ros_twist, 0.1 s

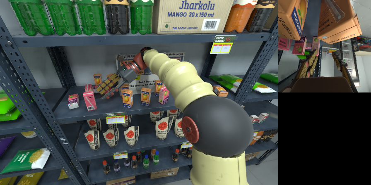R 543 266 109, -21 81 -54, -95 -30 -8, 58. Base. Head -10 32. Camera 65 177 400, 83 -15 -53, -17 -98 0

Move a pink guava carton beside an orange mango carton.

twist: {linear: {x: 0.039, y: 0.031, z: 0.010}, angular: {x: 0.01, y: 0.09, z: -0.13}}
gripper: {position: 0.058}
cmd_vel: {linear: {x: 0.000, y: 0.000}, angular: {z: 0.00}}
head: {pan: 0.00, tilt: 0.00}
